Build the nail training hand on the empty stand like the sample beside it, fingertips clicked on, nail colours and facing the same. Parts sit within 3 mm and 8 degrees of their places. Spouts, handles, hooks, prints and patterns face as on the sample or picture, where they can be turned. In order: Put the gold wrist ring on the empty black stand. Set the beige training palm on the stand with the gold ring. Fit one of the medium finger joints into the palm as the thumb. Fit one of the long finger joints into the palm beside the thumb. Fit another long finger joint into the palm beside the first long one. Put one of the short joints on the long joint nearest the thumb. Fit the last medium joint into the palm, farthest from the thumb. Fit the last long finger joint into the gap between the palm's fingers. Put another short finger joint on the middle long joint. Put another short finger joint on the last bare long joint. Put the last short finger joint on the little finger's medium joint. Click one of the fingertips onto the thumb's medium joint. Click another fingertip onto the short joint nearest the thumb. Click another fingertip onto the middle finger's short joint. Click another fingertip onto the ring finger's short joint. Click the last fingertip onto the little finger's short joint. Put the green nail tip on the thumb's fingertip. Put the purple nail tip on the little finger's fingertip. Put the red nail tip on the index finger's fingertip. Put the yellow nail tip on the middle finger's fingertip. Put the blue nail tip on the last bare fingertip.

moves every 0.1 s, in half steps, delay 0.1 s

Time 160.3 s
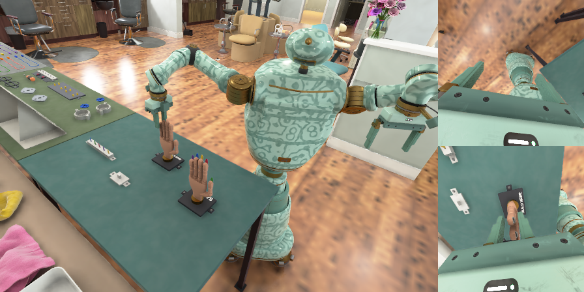C535 R450645480500600500561500580029e478585547 L643610404500600501400500506110e704568439

R500420500e512458495
R500432500e510466494
R500454500e507478496
R500478500
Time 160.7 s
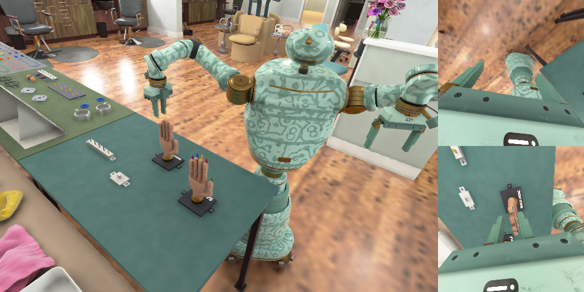C535 R450630480499600500561500580029e481578546 L643610404500600501400500506110e704568439

hold
hold
hold
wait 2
B498497499
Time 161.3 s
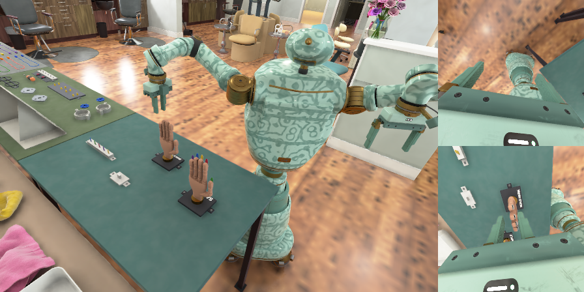C535 R450629480500600500561500580029e481578546 L643610404500600501400500506110e704568439

B495493497
B491488495
B488484493
B485480491
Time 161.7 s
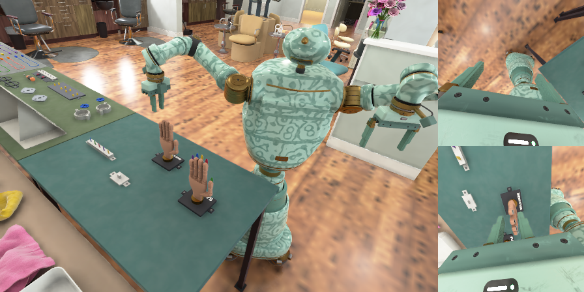C535 R445629486500600500562500579029e477578551 L637610407500600501400500507110e699568442

B482477490
B479474488
B477471487
B475468486
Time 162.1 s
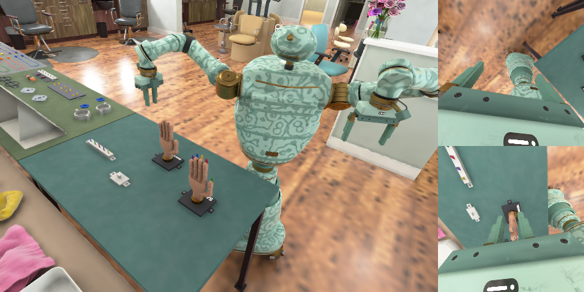C535 R435629500500600500564500577029e468578564 L624610415500600501401500511110e687568447

B473466485
B472465484
B472464484
B471463484
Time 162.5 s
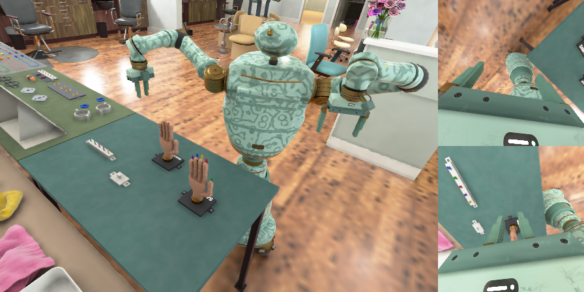C535 R421629520500600500568500574029e457578582 L606610427500600501401500515110e670568456

L500500500 B471463483
B471463483
B473465484
B474467486
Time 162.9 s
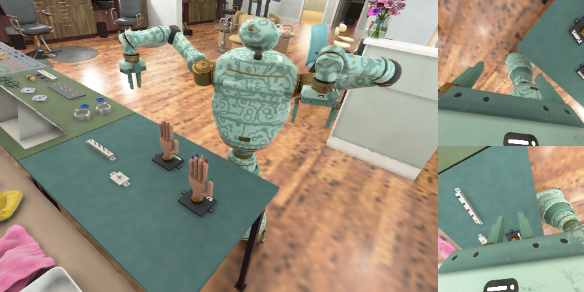C535 R407629542500600500571500570029e447578602 L587610439500600501402500520110e653568465

B476469487
B478472488
B480475488
B483478490
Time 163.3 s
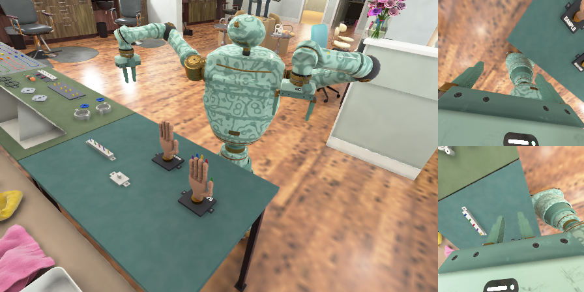C535 R397629559500600500574500568029e439578618 L573610450500600501403500524110e640568473

B486482492
B490486494
B493490496
B496495498
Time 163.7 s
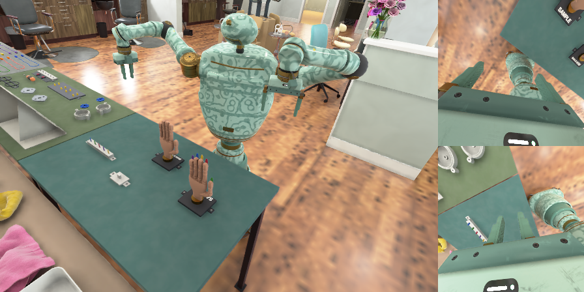C535 R392629568500600500575500566029e435578626 L566610456500600500403500526110e633568478

hold
hold
hold
hold
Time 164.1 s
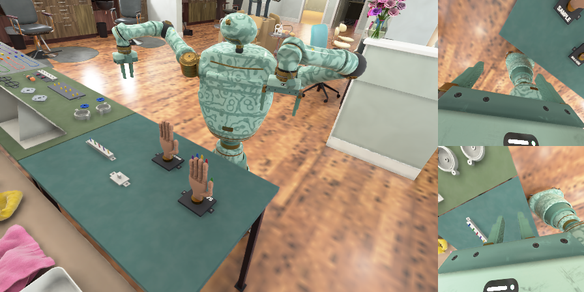C535 R392629568500600500575500566029e435578626 L566610456500600501403500526110e633568478

hold
hold
hold
R497496487500500500489
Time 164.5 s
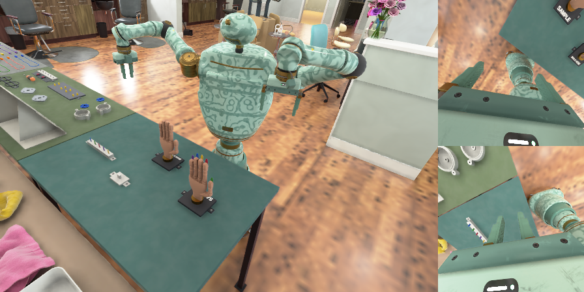C535 R392629568500600500575500566029e435578626 L566610456500600501403500526110e633568478

R489500470500498500500
R477526441500494500500
R467554416500492500500
R463570400500492500500e409542433
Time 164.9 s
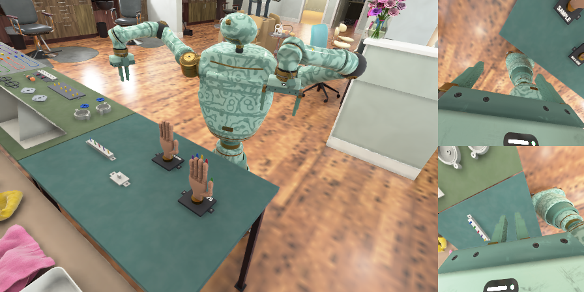C535 R388634557500600500573500569018e425579619 L566610456500600500403500526110e633568478

R462574394500492500500e412550423
R462574394500492502500e420552415
R462576394500492502500e429556411
R462574394500492502500e438562407
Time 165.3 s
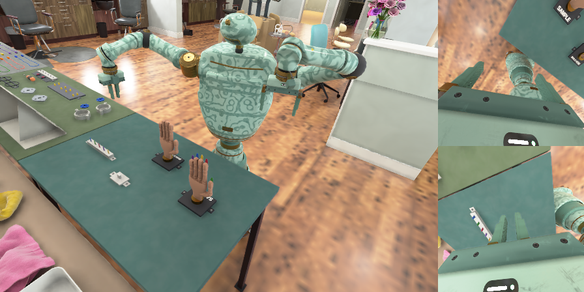C535 R379650535501600501569499573018e407590601 L566610456500600501403500526110e633568478

R462574394498492501500
R462574396498492501500
R460574395500492502500
R462574396500492502500
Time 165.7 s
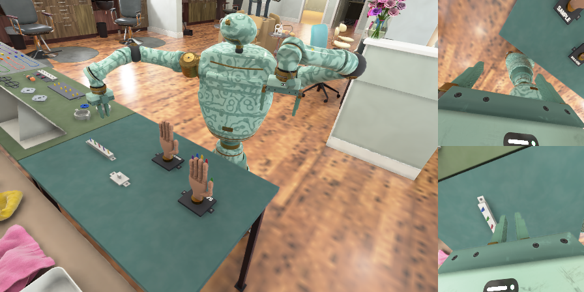C535 R371666513501600501565499576018e398605579 L566610456500600500403500526110e633568478

R464570401499492504500
R471554423499494504500
R482534448
R490514475498498501500
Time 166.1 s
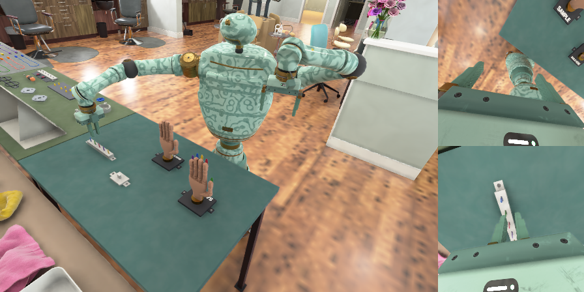C535 R366678497501600501561499579018e398616561 L566610456500600501403500526110e633568478

R496504493
hold
hold
R500510500
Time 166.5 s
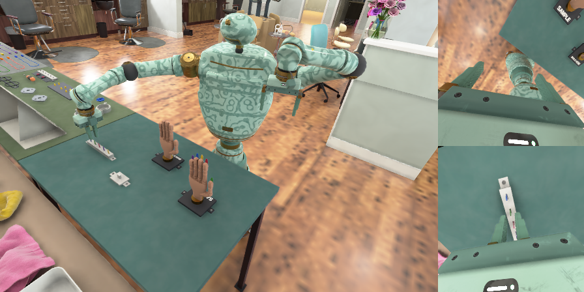C535 R365678496501600500561500579018e398617560 L566610456500600501403500526110e633568478

R499524498
R500532500
R500530500
R500516500500500502500
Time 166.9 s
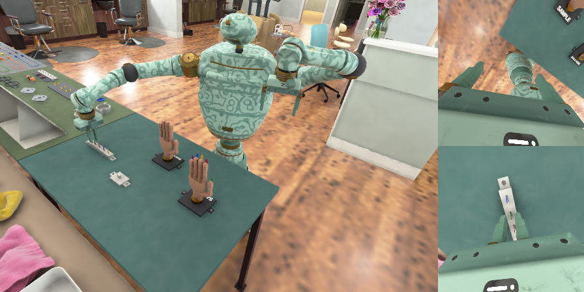C535 R365684495501600500561500579018e398619559 L566610456500600501403500526110e633568478

hold
hold
hold
R500500502500500500482
hold
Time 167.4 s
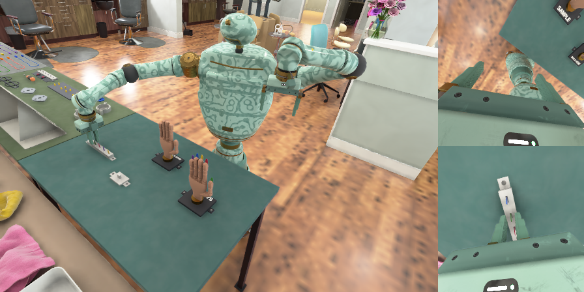C535 R365685495500600500561500579018e398619559 L566610456500600501403500526110e633568478

hold
hold
hold
hold
R502478500
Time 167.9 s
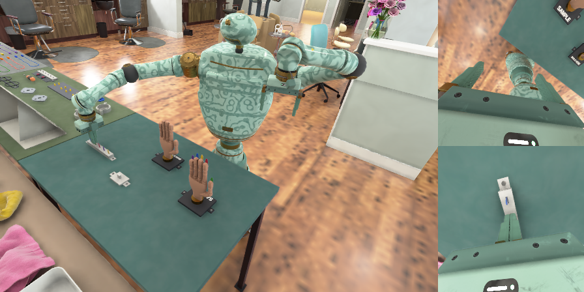C535 R365685495500600500561500579000e398619559 L566610456500600501403500526110e633568478

R509456496
R539440483
R574436467
R599444456e498482489
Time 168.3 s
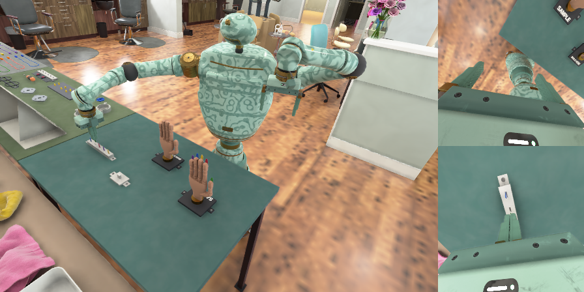C535 R370676493500600500561500579000e398616560 L566610456500600501403500526110e633568478

R613454451
R618460448
R620462447
R620460447
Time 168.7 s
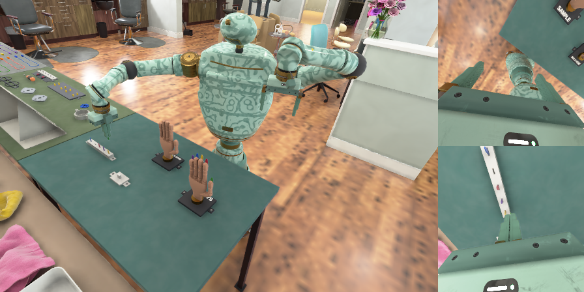C535 R393666483499600500561501579000e398615553 L566610456500600501403500526110e633568478

R618460448
R618460448
R618460448
R616460448
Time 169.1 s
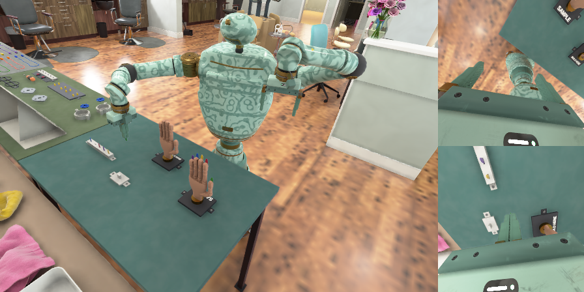C535 R418658471499600500561500579000e402613539 L566610456500600501403500526110e633568478

R615460450
R615460450
R617460450
R618462455
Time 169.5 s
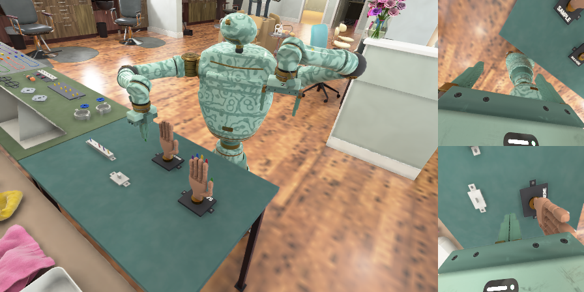C535 R442650460500600500561500579000e411608520 L566610456500600501403500526110e633568478

R617466467
R600488512
R577510558
R539520569
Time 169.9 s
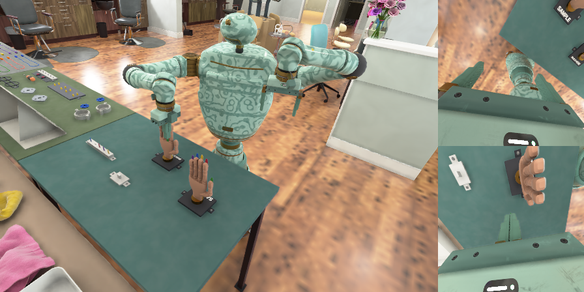C535 R465645458499600500561500579000e418603511 L566610455500600501403500526110e633568478

R511518556
R501512531
hold
hold
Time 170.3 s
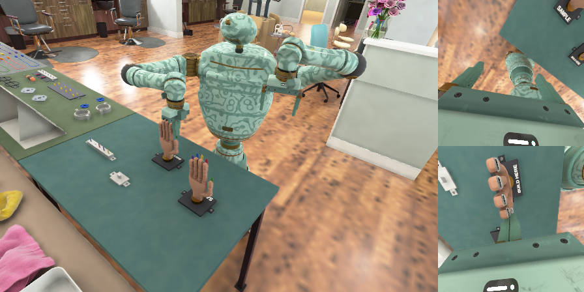C535 R468648467500600500561500579000e415604515 L566610456500600501403500526110e633568478

R500498502
hold
R501504502
R501508504
R501510504
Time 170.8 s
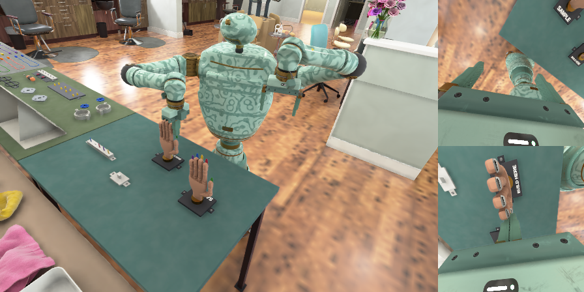C535 R468649467500600500561500579000e415605515 L566610456500600501403500526110e633568478

R500510502
R500508500
R499506498e500514500
R499508498
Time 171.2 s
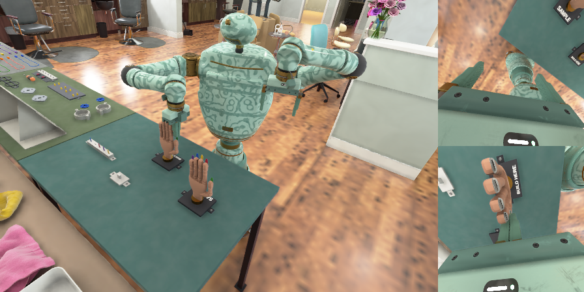C535 R468651468500600500561500579000e415607515 L566610456500600501403500526110e633568478

R498510500
R500510500
R500510502
R501510502
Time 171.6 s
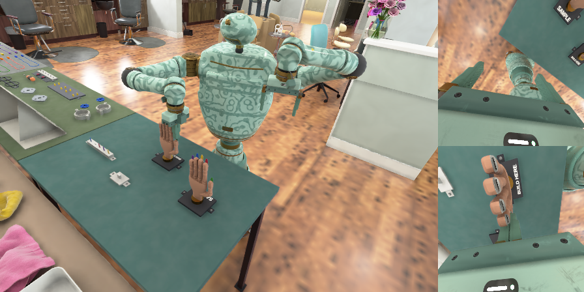C535 R468653467500600500561500579000e415609515 L566610456500600501403500526110e633568478

R500512502
R500500500
R498496501
hold
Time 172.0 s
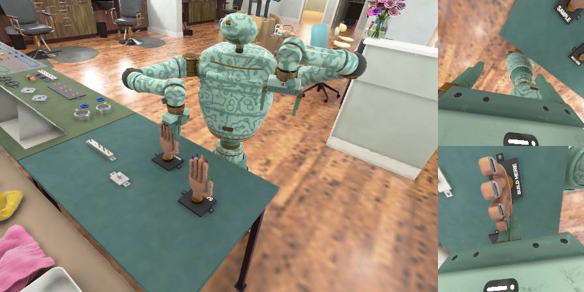C535 R468654467500600500561500579000e415609515 L566610456500600501403500526110e633568478

hold
hold
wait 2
R500502500
R500506500
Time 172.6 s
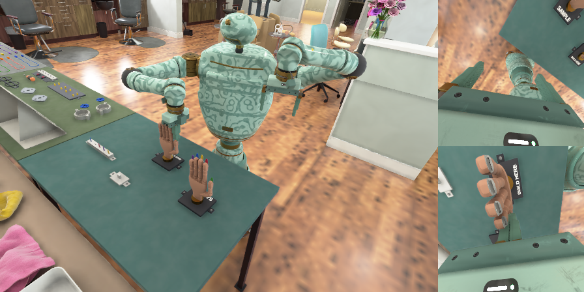C535 R468654467500600500561500579000e415609515 L566610456500600501403500526110e633568478

R501510502
R500514502
R500514502
R500500500500500500500
